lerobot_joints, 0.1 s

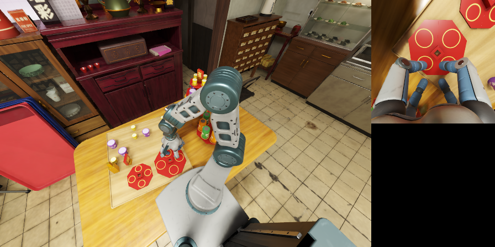R joints 67 -104 12 136 1 32 42, 343 8 854, 1 -1 -100, 100 -10 1, 46, tips 0 -32 158, 32 0 157, 0 32 157, -33 0 157. Torso joints 578. Base. Camera 5 124 1544, 54 -32 -78, -51 -86 0
{"j1.pos": 66.8, "j2.pos": -103.9, "j3.pos": 11.6, "j4.pos": 136.3, "j5.pos": 0.7, "j6.pos": 32.0, "j7.pos": 42.4, "grip.pos": 28, "thumb_x.pos": 0.0, "thumb_y.pos": -32.5, "thumb_z.pos": 157.7, "index_x.pos": 32.3, "index_y.pos": 0.0, "index_z.pos": 157.5, "middle_x.pos": 0.0, "middle_y.pos": 32.1, "middle_z.pos": 157.0, "ring_x.pos": -32.6, "ring_y.pos": 0.0, "ring_z.pos": 157.3, "t1.pos": 577.9, "forward.pos": 0.0, "left.pos": 0.0, "turn_left.pos": 0.0}

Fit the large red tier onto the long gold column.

{"j1.pos": 63.7, "j2.pos": -106.9, "j3.pos": 18.2, "j4.pos": 135.4, "j5.pos": 0.1, "j6.pos": 26.5, "j7.pos": 49.7, "grip.pos": 29, "thumb_x.pos": 0.0, "thumb_y.pos": -32.7, "thumb_z.pos": 157.8, "index_x.pos": 32.2, "index_y.pos": 0.0, "index_z.pos": 157.3, "middle_x.pos": 0.0, "middle_y.pos": 32.5, "middle_z.pos": 157.1, "ring_x.pos": -32.9, "ring_y.pos": 0.0, "ring_z.pos": 157.4, "t1.pos": 577.8, "forward.pos": 0.3, "left.pos": 0.0, "turn_left.pos": 0.0}
